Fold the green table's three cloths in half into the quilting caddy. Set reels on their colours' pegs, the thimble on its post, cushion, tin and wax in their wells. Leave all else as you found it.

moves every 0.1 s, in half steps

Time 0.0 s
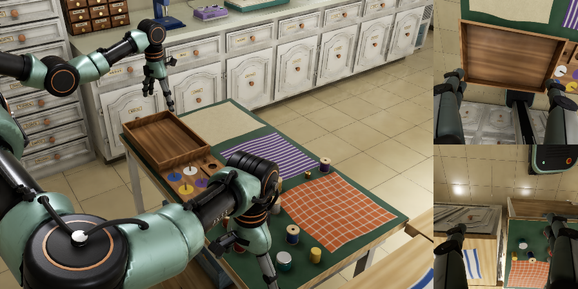C533 R512656379500600500437500578126t500425646i512574647m488574647e462580319 L448658562500600500563500422126t500575645i512426647m488426647e386612513

R496496498 L496498500
B503500499
B511501497
B522501494
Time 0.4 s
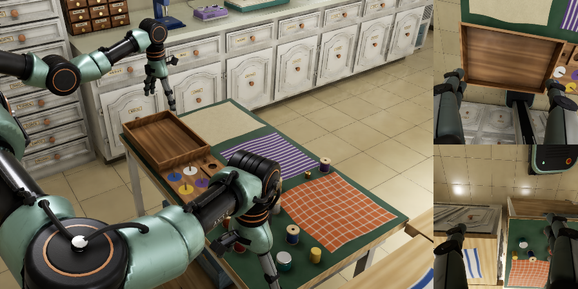C533 R513656379500600500438500578126t500425646i512574647m488574647e463582320 L450657563500600500562500422126t500575645i512426647m488426647e388612514

R500500502 B533502491
B541502489
B549503487
B554503486
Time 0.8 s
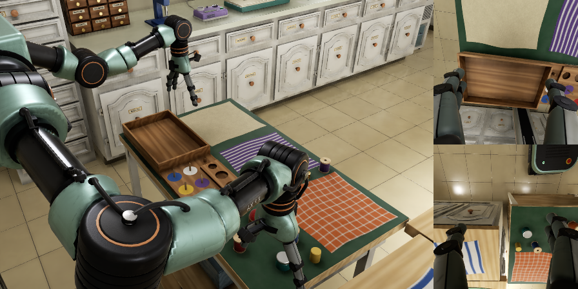C533 R527656387500600500440500580126t500425646i512574647m488574647e472582328 L470658573500600500560500420126t500575645i512426647m488426647e404611524

B557503484
B556502484
B554502485
L496496496 B550503487
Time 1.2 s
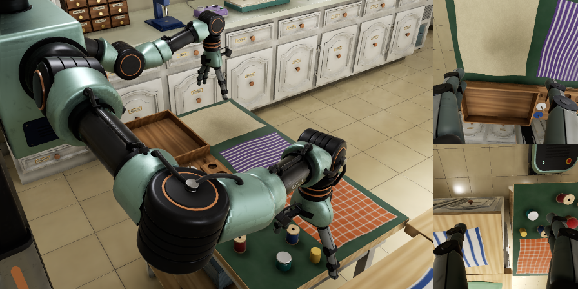C533 R544656396500600500444500583126t500425646i512574647m488574647e487581339 L496658584500600500556500417126t500575645i512426647m488426647e428612538

B546503488
B537502490
B527501492
B517501495
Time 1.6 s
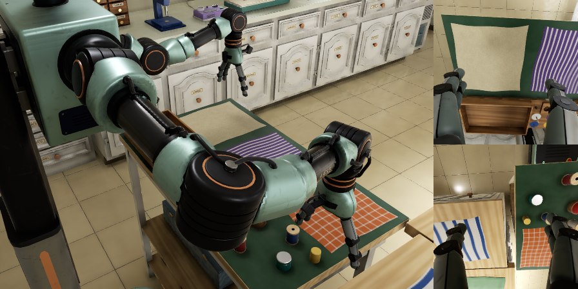C533 R555656401499600500447500585126t500425646i512574647m488574647e497580346 L513658590499600500553500415126t500575645i512426647m488426647e444612547

hold
hold
hold
hold
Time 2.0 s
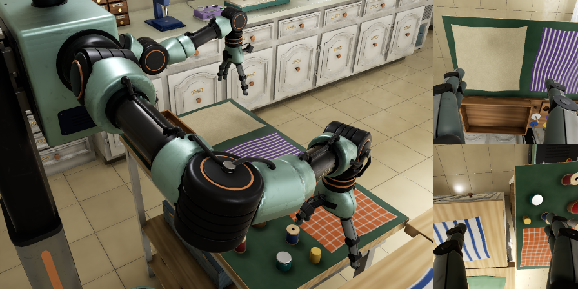C533 R554656400500600500447500585126t500425646i512574647m488574647e498580346 L512657589500600500553500415126t500575645i512426647m488426647e445612548

hold
hold
hold
hold
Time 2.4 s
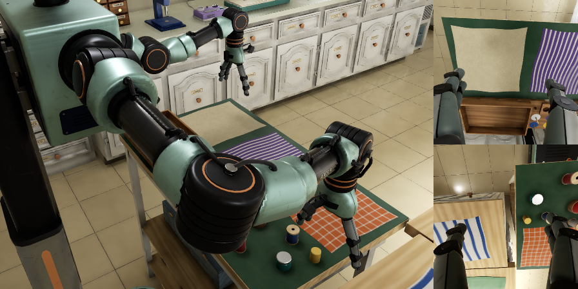C533 R555656400500600500447500585126t500425646i512574647m488574647e498581346 L513658590500600500553500415126t500575645i512426647m488426647e446612548

hold
R505498493500506498500 L498496496500504500500
R517502494500510500500 L501498494500510500500
R524504497500512500500 L503498492500514500500
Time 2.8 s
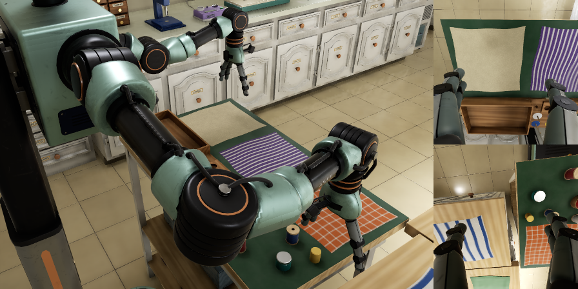C533 R558657400500600500451499587126t500425646i512574647m488574647e497589348 L513657589500600500549500413126t500575645i512426647m488426647e446612547

R526506499500514500500 L503498490500514500500
R526506499500516500500 L501498490500516500500
R524506499500518500500 L499498490500518500500
R524504501498518498500 L501496488500518500500
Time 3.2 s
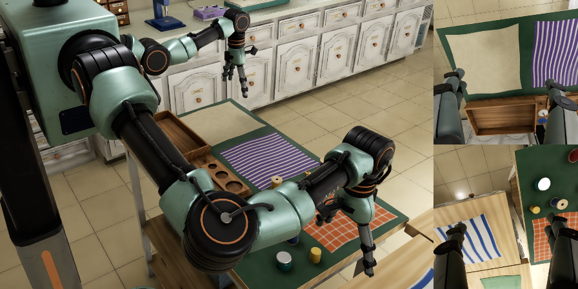C533 R564659399499600501462499593126t500425646i512574647m488574647e498603354 L514657586499600500538500407126t500575645i512426647m488426647e447612546

R527504503498518498500 L502496486500518500500
R527506507500520498500 L504498485500520498500
R525508511500520500500 L505498487500520498500
R524506515500522500500 L504496485500522500500
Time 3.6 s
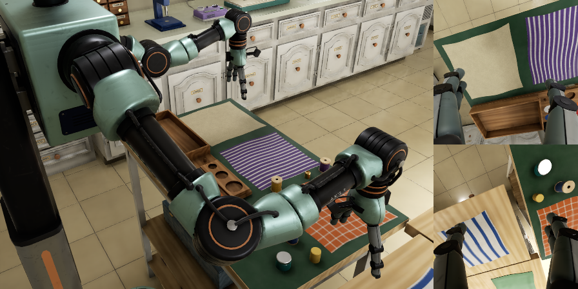C533 R571660401499600501476499597126t500425646i512574647m488574647e500612363 L516657583500600500524500403126t500575645i512426647m488426647e447613544

R522506520498522498500 L504496485500522500500
R519504526498524498500 L504496485500522500500
R516504532500524498500 L502498484498524500500
R515504539500524498500 L504498483498524500500
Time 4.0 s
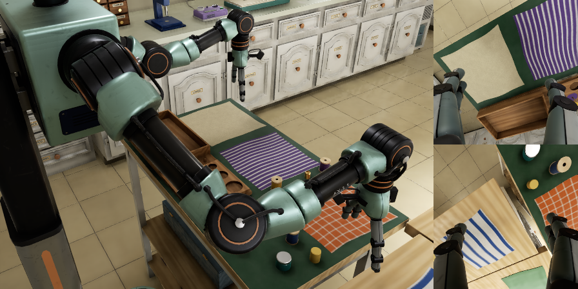C533 R576662407500600500494500600126t500425646i512574647m488574647e503618374 L517657580500600500506500400126t500575645i512426647m488426647e448613542

R514502547500524500500 L504498483500524500500
R510500553500524500500 L504496483500524500500
R507500560500524498500 L504496481500526500500
R502500568500526498500 L504496483500526500500
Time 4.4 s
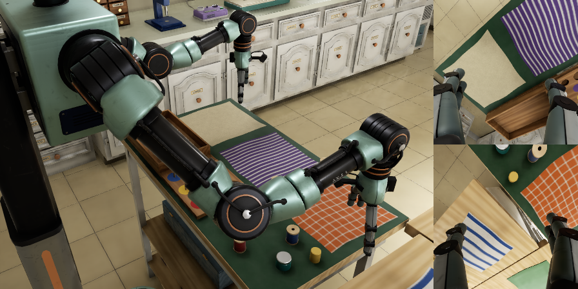C533 R578663419500600500513500599126t500425646i512574647m488574647e507622387 L519656576500600500486500401126t500575645i512426647m488426647e449613540

R501498574500526500500 L504498483500526500500
R497496579500524500500 L504498483500524500500
R494496587500526498500 L506496481500526500500
R491494592498526498500 L506496481500526500500
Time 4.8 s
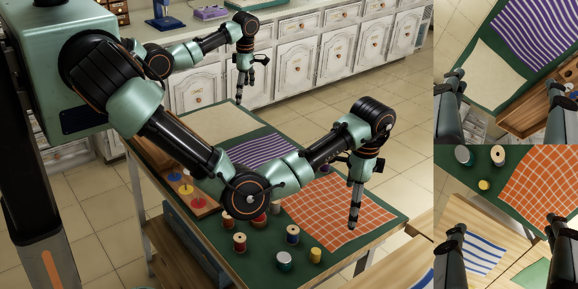C533 R578663438500600500533500594126t500425646i512574647m488574647e508626404 L521656572500600500467500406126t500575645i512426647m488426647e451613537

R487492594498524500500 L504496483500524498500
R483492597500524500500 L504498483500524498500
R480492601502524500500 L504496483500524500500
R477490599500524498500 L504496483500524500500
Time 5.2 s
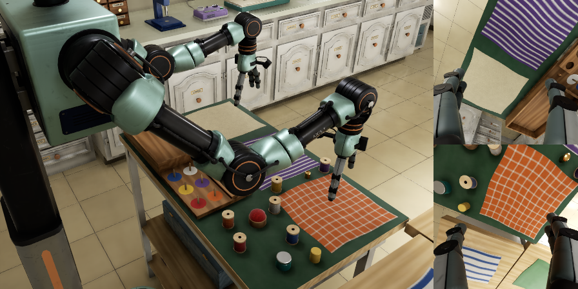C533 R575662460500600500550500587126t500425646i512574647m488574647e507626422 L523656568500600500450500413126t500575645i512426647m488426647e451613535

R475488600500524498500 L504496483500524500500
R471488598500522500500 L504496483500522500500
R469488594500522500500 L504496483500522500500
R468488590500522500500 L502498486500522500500
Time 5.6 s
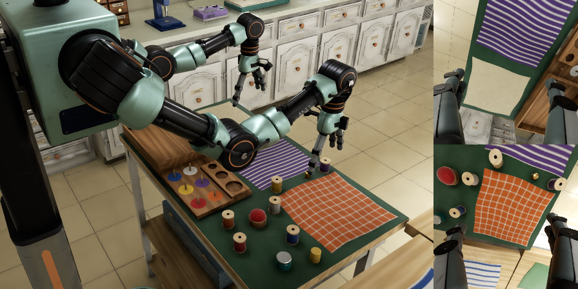C533 R570660481500600499564501577126t500425646i512574647m488574647e504623439 L524656565500600500436500423126t500575645i512426647m488426647e452613532

R466488591502520500500 L504496485500520500500
R464488587502520498500 L504496485500520500500
R465488579500518498500 L502496486500520500500
R464488571500518500500 L502498486500518500500
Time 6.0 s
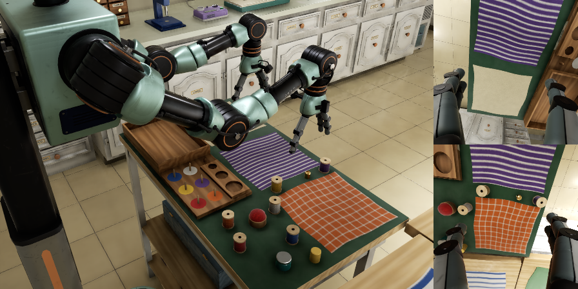C533 R563657500500600499575500566126t500425646i512574647m488574647e500618452 L526655562500600500425500434126t500575645i512426647m488426647e453612531

R463488567500518500500 L502498486500516500500
R465490560500516500500 L503496488500516500500
R466490554502514500500 L501496488500514500500
R467490548502512500500 L501496490500512500500
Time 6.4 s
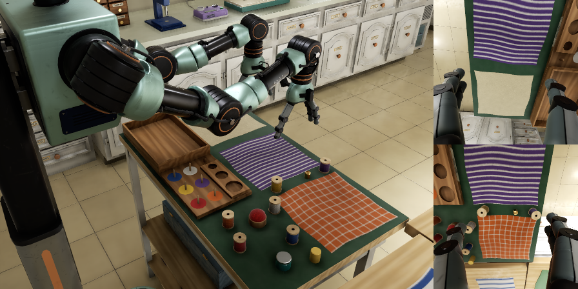C533 R555656513500600500582501557126t500425646i512574647m488574647e497613461 L526655559500600500418500443126t500575645i512426647m488426647e454612529

R470492540500510500500 L501498490500512500500
R482494522
hold
R498496498502500500500
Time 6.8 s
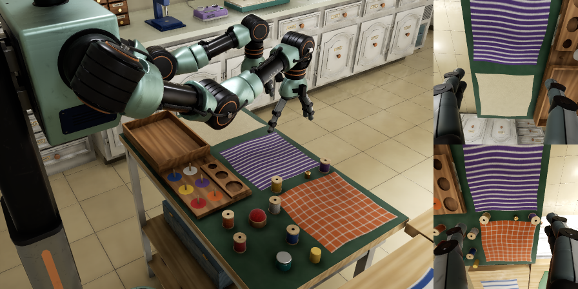C533 R553655518500600499584501554126t500425646i512574647m488574647e495611464 L527655559500600500415500447126t500575645i512426647m488426647e454612528

R498498498
hold
hold
R498496496 L496496498
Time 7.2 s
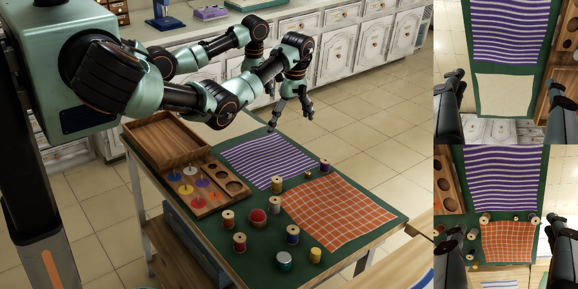C533 R553655518500600500584500554126t500425646i512574647m488574647e495611464 L527655559500600500416500446126t500575645i512426647m488426647e454612528

R496496496
R496496496 L496496496
hold
hold
hold
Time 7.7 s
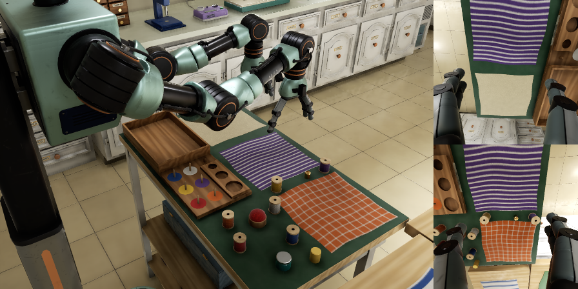C533 R552655517500600500584500554126t500425646i512574647m488574647e495611464 L527655558500600500416500446126t500575645i512426647m488426647e454612528

R498502498 L498502500
R498514498e504510502 L498514500e503510506
R498530498e504528502 L496530498e502530504
R498544498e504540500 L496544498e500540504
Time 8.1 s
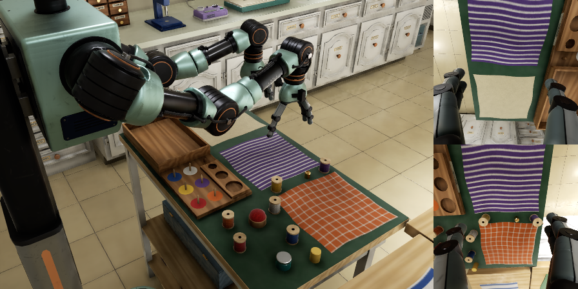C533 R552660517500600500584500554126t500425646i512574647m488574647e495615464 L526660559500600500416500446126t500575645i512426647m488426647e454615528

R498550498e502540500 L498550498e500540504
R498546498e504538500 L498546498e500536504
R498540498e504536500 L498540498e502536504
R498538498e504536502 L498536498e503536506
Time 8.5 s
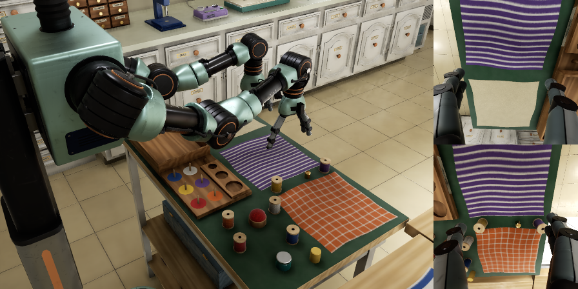C533 R552670517500600500584500554126t500425646i512574647m488574647e494624464 L526671559500600500416500446126t500575645i512426647m488426647e454625528

R498538498e504538502 L498536498e503536506
R498530498e504536502 L498530498e503536506
R498516498e504524502 L498516498e503524506
hold
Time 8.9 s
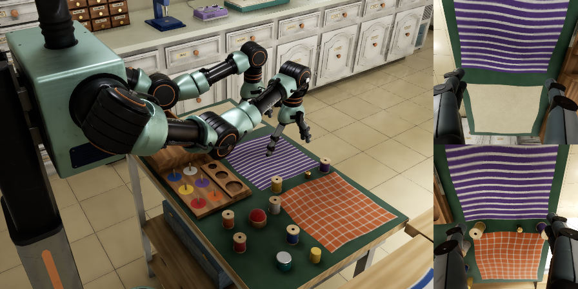C533 R553676517500600500584500554126t500425646i512574647m488574647e495632464 L527676559500600500416500446126t500575645i512426647m488426647e454633528

hold
hold
hold
Rt500501500i500499500m500499500 Lt500499500i500501500m500501500
